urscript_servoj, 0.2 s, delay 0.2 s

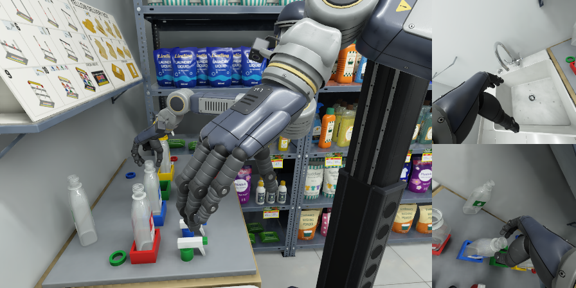R joints -47 57 88 89 -58 -51 -8, 555 -294 240, -2 -13 -99, 83 -55 6, 42, tips 15 18 125, 24 75 126, 6 75 126, -10 40 62, -22 39 58. L joints 51 75 -74 108 51 -86 48, 518 198 399, 0 0 -100, -100 0 0, 96, tips 15 12 123, 21 -106 124, 4 -106 125, -13 -107 122, -28 -104 102. Torso joints 827. Base. Camera 637 416 563, -38 -85 -36, -91 41 -1
servoj([-0.8286, 0.9994, 1.5333, 1.5544, -1.0164, -0.8816, -0.1481]) # right
rq_move(144) # right
set_thumb([0.015, 0.018, 0.125]) # right
set_index([0.024, 0.075, 0.126]) # right
set_middle([0.006, 0.075, 0.126]) # right
set_ring([-0.010, 0.040, 0.062]) # right
set_little([-0.022, 0.039, 0.058]) # right
servoj([0.8957, 1.3011, -1.2859, 1.8809, 0.8898, -1.4950, 0.8440]) # left
rq_move(0) # left
set_thumb([0.015, 0.012, 0.123]) # left
set_index([0.021, -0.106, 0.124]) # left
set_middle([0.004, -0.106, 0.125]) # left
set_ring([-0.013, -0.107, 0.122]) # left
set_little([-0.028, -0.104, 0.102]) # left
set_torso([0.827])
set_base([0.000, 0.000, 0.0000])

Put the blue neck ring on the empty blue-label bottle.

servoj([-0.8233, 1.0641, 1.4977, 1.6019, -1.0568, -0.9373, -0.1877]) # right
set_thumb([0.014, 0.019, 0.125]) # right
set_middle([0.006, 0.076, 0.126]) # right
set_ring([-0.010, 0.040, 0.065]) # right
set_little([-0.021, 0.039, 0.059]) # right
set_base([0.000, 0.000, 0.0001])
